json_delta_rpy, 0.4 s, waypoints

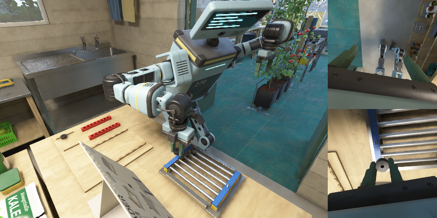R 401 -478 104, -2 0 -100, 96 28 -2, 28. L 352 175 275, 0 0 -100, 0 -100 0, 110. Base. Camera 782 -807 597, -70 50 -51, 59 81 -2

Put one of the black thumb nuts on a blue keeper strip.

{"right": {"position": {"x": 62.3, "y": 23.6, "z": -4.5}, "rotation": {"roll": 0.2, "pitch": -0.3, "yaw": 27.7}, "grip": 0.16}, "left": {"position": {"x": -0.2, "y": 0.0, "z": -0.2}}, "base": {"forward": 0.0, "left": 0.1, "turn_left": 0.0}}
